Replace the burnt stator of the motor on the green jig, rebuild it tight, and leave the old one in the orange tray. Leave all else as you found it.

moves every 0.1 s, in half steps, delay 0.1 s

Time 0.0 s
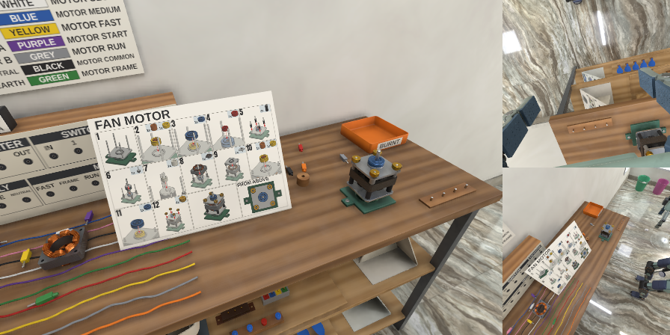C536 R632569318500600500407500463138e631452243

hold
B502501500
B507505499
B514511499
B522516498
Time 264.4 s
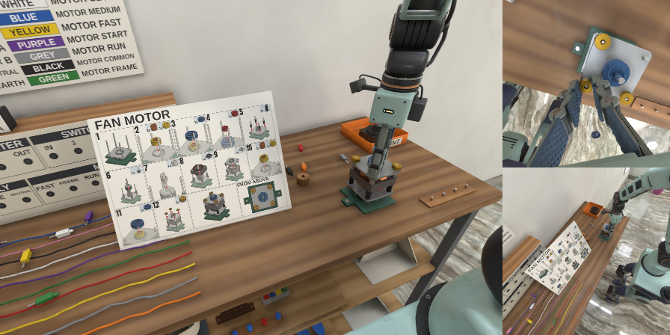C536 R566589368500600500567500574018e542458309

R500500500500600500515
R500498500499560498508
R500498500499520498500
hold
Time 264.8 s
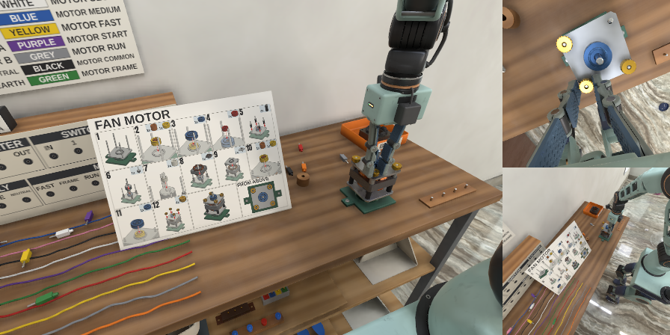C536 R566589368500600500599500513026e535460310

R500500500500500500500
R500486500
R500474500500492500500
R499480498500450500500
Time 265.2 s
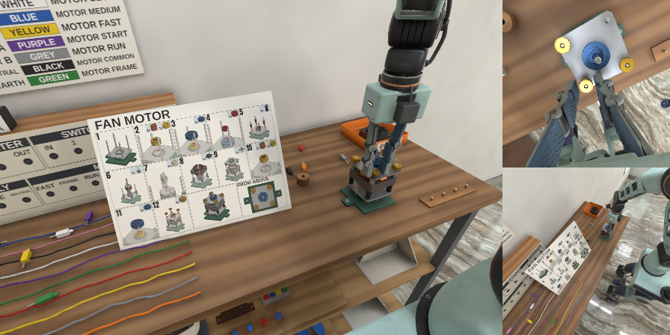C536 R566588368500600500599499512026e535460309

R502492499500404500500
R503500501500384500500
R500500500500380500500
R498500501499380498500
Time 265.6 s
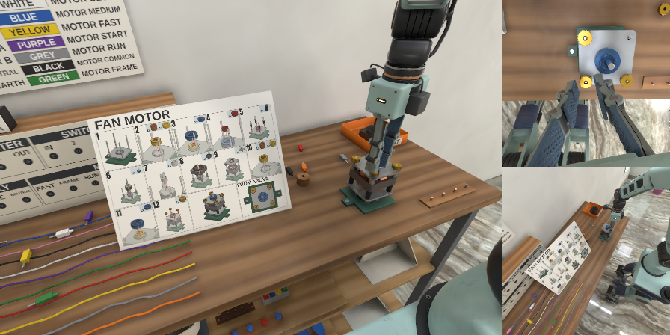C536 R566585368500600501576499565026e541457307

R500500500499380498500
R500500500500380500500
R500500500498382501500
R500500500498380501500
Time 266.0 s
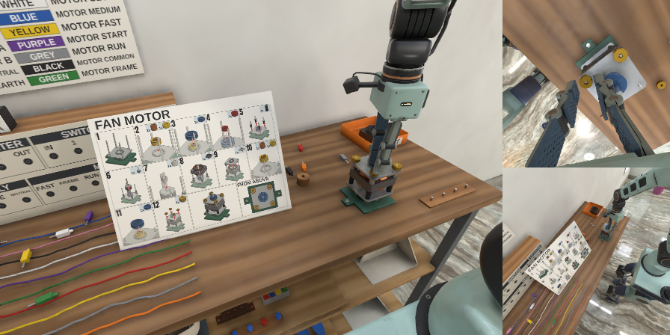C536 R566585368501600500496500600026e546456306

R500500500500380500500
R500500500500380500500
R500500500500382500500
R500500500500378500500
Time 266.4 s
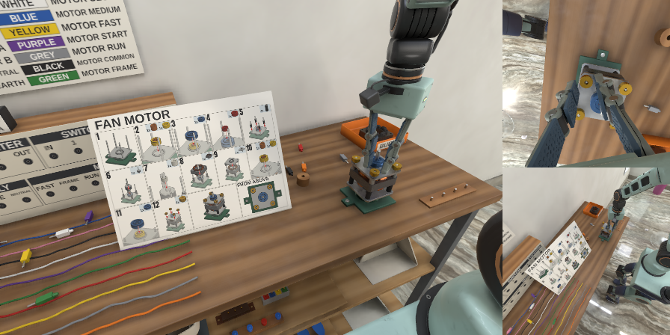C536 R566585368500600500420500560026e551455305

R502500499500380500500
R500500500500382500500
R500500500499380498500
R500500500499382498500
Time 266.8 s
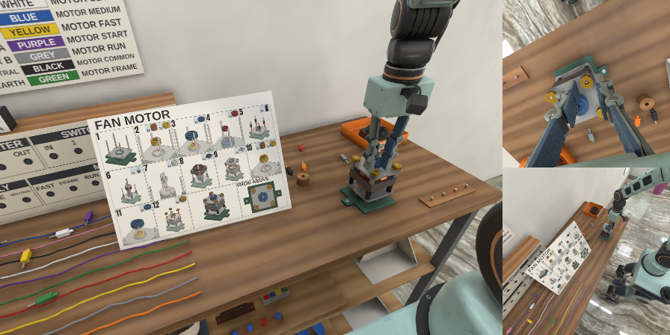C536 R566585368500600501404500473026e555455305

R500500500500382500500
R500500500500380500500
R500500500500380500500
R500500500500382500500
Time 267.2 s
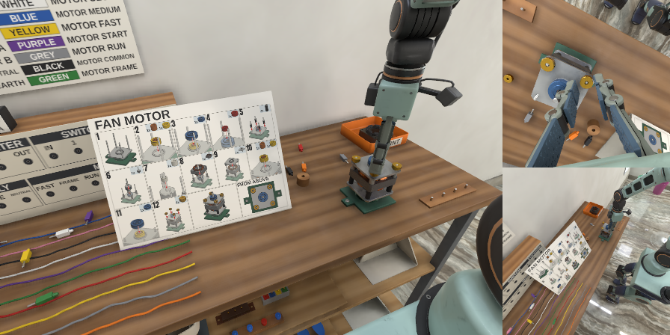C536 R566585368500600501461501408026e558455304

R500500500499382498500
R500506500499380498500
R500514500500382500500
R500518500500386500500
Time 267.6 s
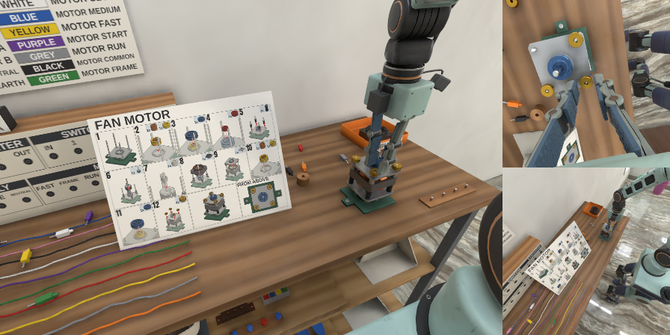C536 R566586368501600500548500412026e561455305

R500518500500398500483
R500512500500438500500
hold
R500500500500498500500
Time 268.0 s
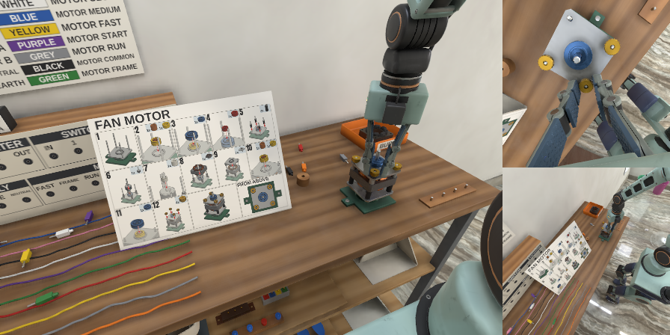C536 R566589368500600500593500464019e564456307

hold
hold
hold
hold
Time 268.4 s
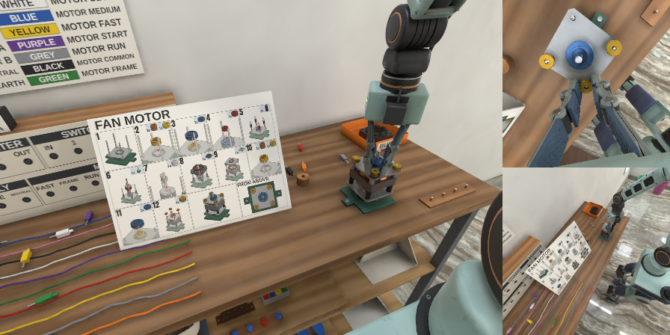C536 R566589368500600500594500465017e564456307

R500500500500550500500
R500500500500600500500
R500500500500616500500
R500500500500620500500
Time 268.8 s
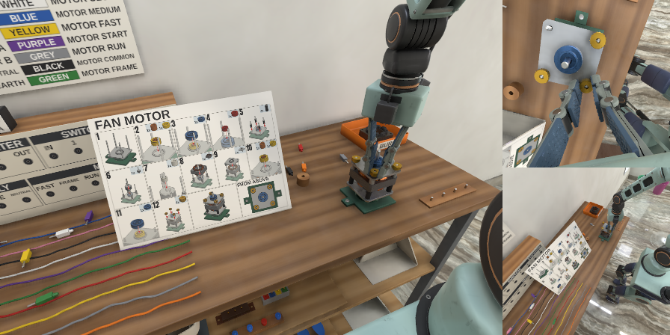C536 R566589368500600500567500426017e562456307

R500500500500620500500
R500500500500620500500
R500500500500618500500
R500500500502620499500
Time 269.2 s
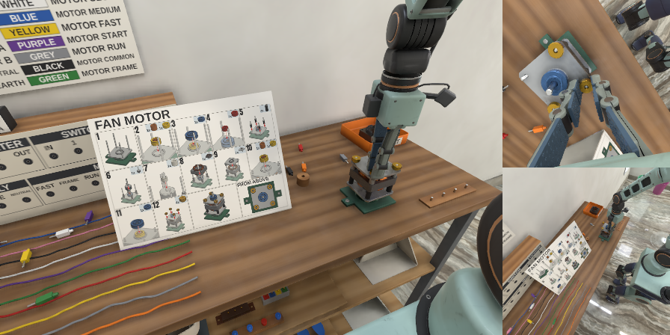C536 R566589368500600500483500401017e559456307

R500500500502618499500
R500500500503620501500
R500500500501620502500
R500500500500622500500e473502503
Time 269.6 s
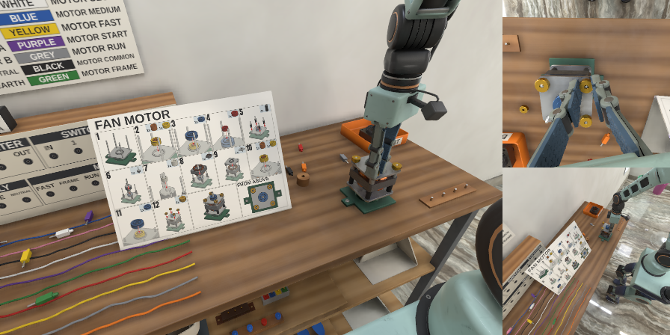C536 R566589368500600500413500451017e555456308

R500500500500620500500
R500500500500616500500
R500500500500618500500
R501500502500618500500
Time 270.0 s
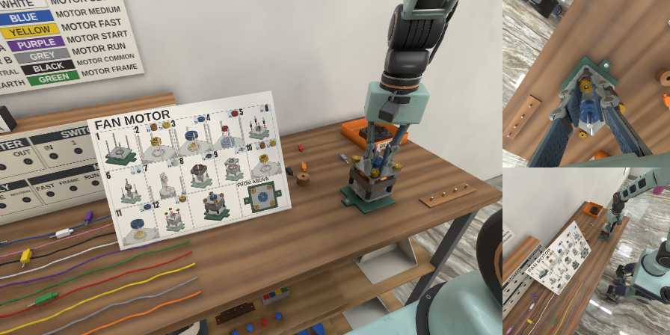C536 R566589368500600500413500549017e549457308

R501500502500618500500
R500500500500618500500
R500500500500618500500
R500500500502620499500
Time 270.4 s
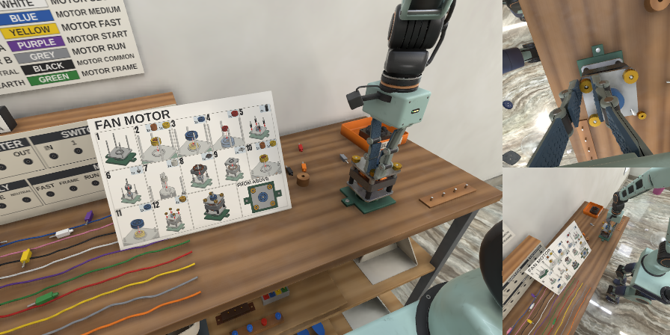C536 R566589368500600500472500596017e545457309

R502500499502620499500
R502500499500618500500e463510506
R502500499500620500500
R502500499502618499500
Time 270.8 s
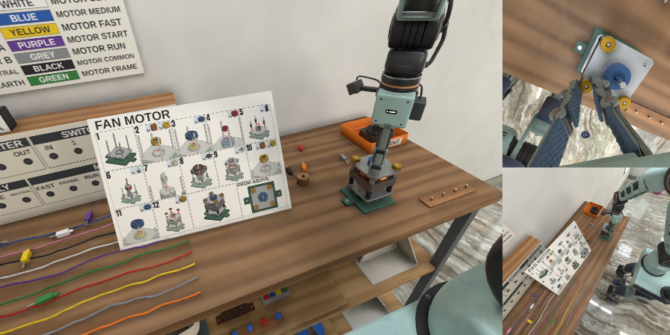C536 R566589368500600500558500581017e538459310

R502500499502614499500
R500500500500602500515
R500500500500562500508
R500500500499520498500
